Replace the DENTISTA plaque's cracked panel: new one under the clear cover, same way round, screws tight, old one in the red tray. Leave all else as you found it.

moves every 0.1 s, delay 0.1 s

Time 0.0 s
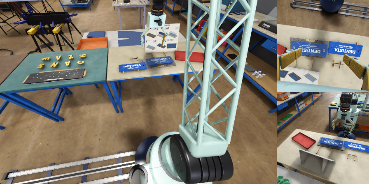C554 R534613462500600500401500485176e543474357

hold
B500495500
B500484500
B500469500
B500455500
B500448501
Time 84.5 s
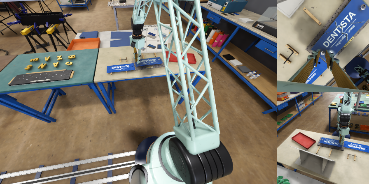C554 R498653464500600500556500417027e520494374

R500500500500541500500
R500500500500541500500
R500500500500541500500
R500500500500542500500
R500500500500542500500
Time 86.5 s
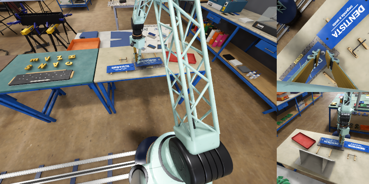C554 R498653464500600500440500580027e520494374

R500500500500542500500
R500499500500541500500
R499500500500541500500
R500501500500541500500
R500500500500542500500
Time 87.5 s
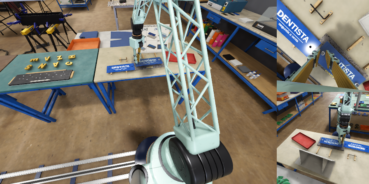C554 R498653464500600500575500566027e520495374

hold
hold
R500500500500482500473
R500500500500465500500
R500500500500458500500
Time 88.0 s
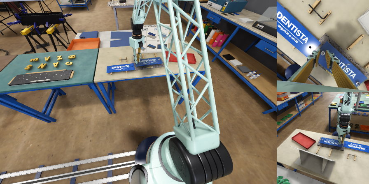C554 R498653464500600500559500581023e520495374

R500500500500458500500
R500500500500458500500
R500500500500458500500
R500500500500458500500
R500500500500458500500
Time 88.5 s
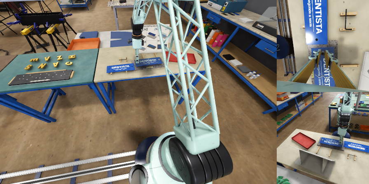C554 R498653464500600500486500599019e520495374

R500500500500458500500
R500500500500459500500
R500499500500458500500
R500499500500458500500
R500499500500458500500
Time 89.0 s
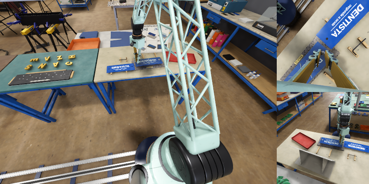C554 R498653464500600500420500560019e521494374

R500499500500459500500
R500499500500458500500
R500499500500458500500
R500499500501458500500
R500499500501459500500
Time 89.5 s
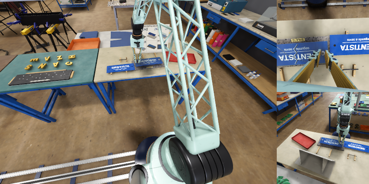C554 R498653464500600500401500487019e521494374

R500499500500458500500
R500499501499458499500
R500499501500458500500
R500499500501458500500
R500499500501458500500
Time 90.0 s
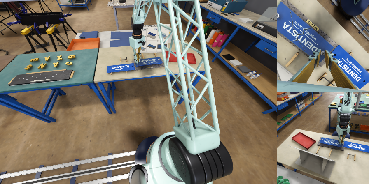C554 R498653464500600500439500421019e521495375

R499499500500458500500
R500499500500458500500
R500499500501458500500
R500500500501459500500
R500500500500458500500
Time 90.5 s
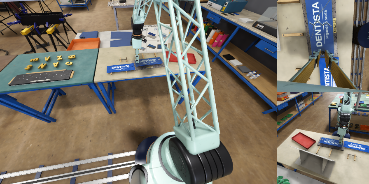C554 R498653464500600500512500401019e520494374

R500499500500458500500
R500499500500458500500
R500499500500458500500
R500500500500459500500
R500500500500459500500
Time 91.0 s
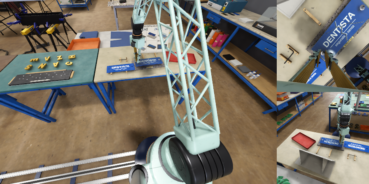C554 R498652464500600500578500437019e521494374

R500499500500458500500
R500499500500458500500
R500500500500458500500
R500500500500469500500
R500500500500486500500
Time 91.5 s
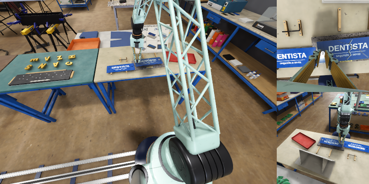C554 R498652464500600500600500505019e521494374

hold
hold
R500501500500500500500
R500502500
hold
R500501500
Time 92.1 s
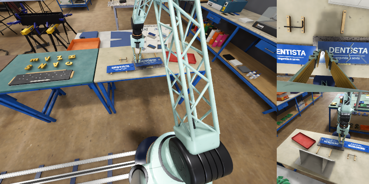C554 R498653464500600500600500507019e521494374

hold
hold
R500500500500500500510
R500500500500500500508
hold
hold
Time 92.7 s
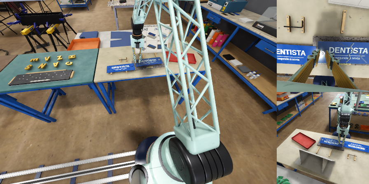C554 R498653464500600500600500507028e520494374

hold
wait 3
R500492500500500500540
R501484500500502500540
R506483501500508500540
R512489502500516500540
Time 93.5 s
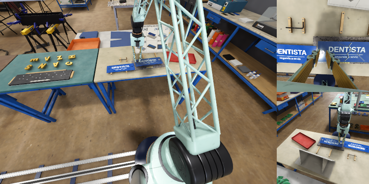C554 R499648464500600500600500503042e522492373

R519494504500525500540
R524494505500532500540
R528496506500536500540
R528499505499537500540
R527499505500537500529
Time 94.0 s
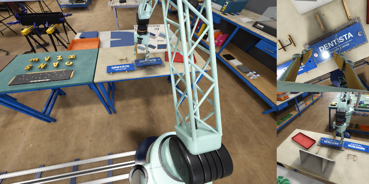C554 R511645466500600500585500447114e529491373

R528500505500537500500
R528500505500537500500
R527501505500536499500
R523502505500532499500
R520503504500526499500
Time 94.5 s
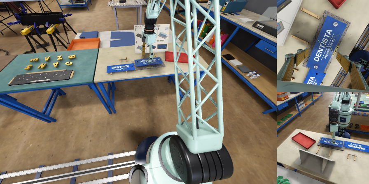C554 R525646469499600500534500406128e537491374

R513507502500516500500
R505510501500507500500
R501508500500502499500
R500504500
hold
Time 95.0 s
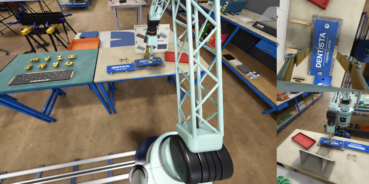C554 R529649470500600500519500402128e538493376

hold
hold
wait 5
R500507500
R500514500
R500517500
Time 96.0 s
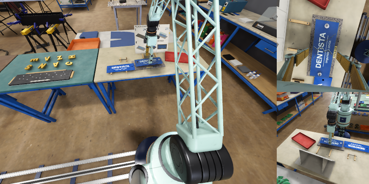C554 R529652470500600500519500402128e538494377

R500513500
R500510500
R500509500
hold
R500501500
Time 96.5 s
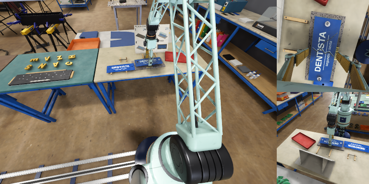C554 R529657470500600500519500402128e538497379

hold
hold
R500500500500500500468
hold
hold
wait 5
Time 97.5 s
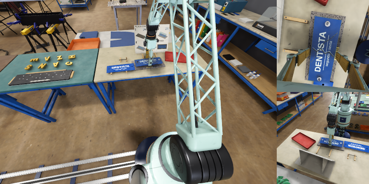C554 R529657470500600500519500402110e538497379

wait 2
R500499500
R500498500
R500497500
R500496500500501500500
R500496500
R500496500
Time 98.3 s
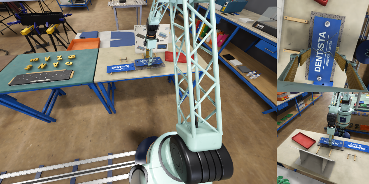C554 R529656470500600500519500402110e538496379

R500496500
R500496500
hold
R500497500
R500497500
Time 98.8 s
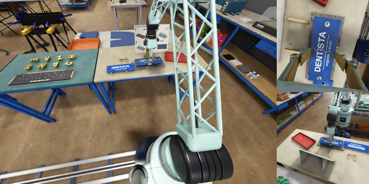C554 R529655470500600500519500402110e538496379

R500496500
R500496500
R500495500
R500495500
R500495500
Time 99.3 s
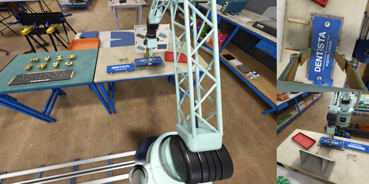C554 R529654470500600500518500402110e538495378

hold
R500496500
hold
hold
hold
